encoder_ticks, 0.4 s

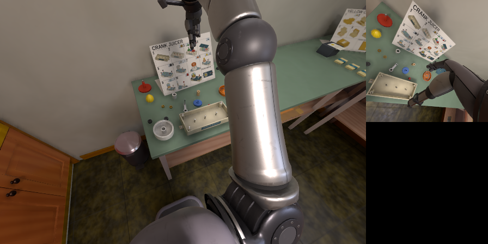R joints 136 10 7 37 -26 -85 19, 592 -258 391, -36 1 -93, 84 -43 -33, 81, tips 13 -11 103, 20 89 104, 5 90 105, -9 34 56. Torso joints 830. Base. Head -22 55. Camera 119 -29 632, 53 -21 -82, -37 -93 0
3591,2160,2126,2474,1754,1085,2264,81,13,-11,103,20,89,104,5,90,105,-9,34,56,830,0,0,2048,1798,2673

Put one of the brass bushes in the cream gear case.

3415,2196,2377,2591,1376,1212,2564,81,13,-10,103,20,89,104,6,90,105,-9,34,56,830,0,0,2048,1799,2672
